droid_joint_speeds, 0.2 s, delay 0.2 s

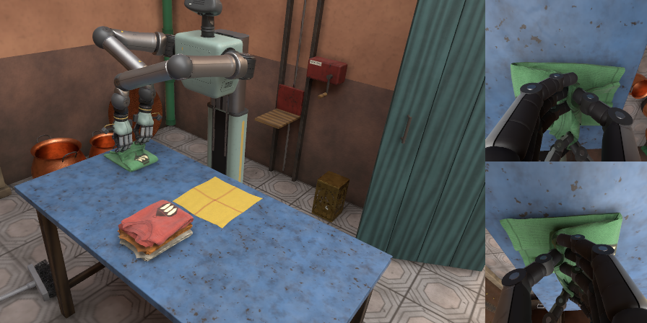R joints 104 17 -118 125 -67 -14 106, 427 -71 880, 23 -1 -97, 3 100 0, 2, tips 0 -15 144, 23 -3 144, 0 4 147, -23 -4 145. L joints 100 -1 -115 80 -62 12 -98, 538 -65 882, 4 -6 -100, -2 -100 6, 2, tips 0 17 143, 23 5 144, 0 -3 147, -23 2 144. Torso joints 730. Base. Camera 1437 1307 1716, -70 -53 -48, -63 77 6

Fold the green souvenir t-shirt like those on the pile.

[-0.02, 0.13, -0.09, 0.05, 0.06, -0.12, -0.10, 1.00, 0.000, 0.000, 0.000, 0.000, 0.000, 0.000, 0.000, 0.000, 0.000, 0.000, 0.000, 0.000, -0.06, -0.10, -0.01, -0.10, 0.05, -0.04, 0.02, 1.00, 0.000, 0.000, 0.000, 0.000, 0.000, 0.000, 0.000, 0.000, 0.000, 0.000, 0.000, 0.000, -0.010, 0.000, 0.000, 0.00]
